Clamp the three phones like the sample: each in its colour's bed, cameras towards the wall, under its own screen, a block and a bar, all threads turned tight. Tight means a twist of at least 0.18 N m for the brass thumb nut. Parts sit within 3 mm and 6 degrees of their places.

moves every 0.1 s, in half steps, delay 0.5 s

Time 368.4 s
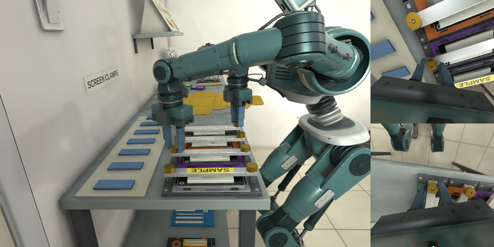C519 R539574448500600500548500412033e521521521 L487573404500600500591500459033e550504366

R500500500500564500500 L500498500499564502500
R500500500500612500500 L502500501499612502500
R500500500502622501500 L502500501500624500500e499508497
R500500500502624501500 L502500501500626500500
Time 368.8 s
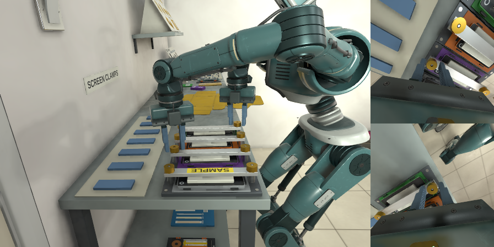C519 R538574448501600500598499481033e521522521 L487573405501600500590499543033e549501368

R499500502501624503500 L502500501500624500500
R499500502501622503500 L502500501500622500500
R499500502502622501500 L502500501499624502500
R499500502502622501500 L502500501501622503500e503508495
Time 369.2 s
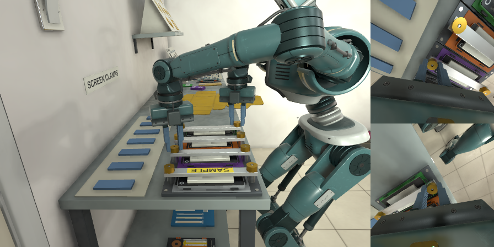C519 R539574448500600500581499441025e521521521 L487573404500600500600500501023e549503367

R499500502502624501500 L502500501500624500500
R499500502502624501500 L502500501500624500500
R498500504502622501500e500500500 L502500501500624500500
R498500504502622501500 L502500501500622500500
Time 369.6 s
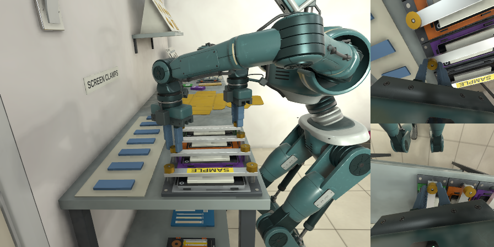C519 R539574448500600500505500400025e521520521 L487573404500600500564499423023e549506366

R498500504502624501500 L502500501501624503500e502504496
R500500504502624501500 L502500501501624503500
R500500504502622501500 L502500501499622502500
R500500504502620501500 L502500501499622502500
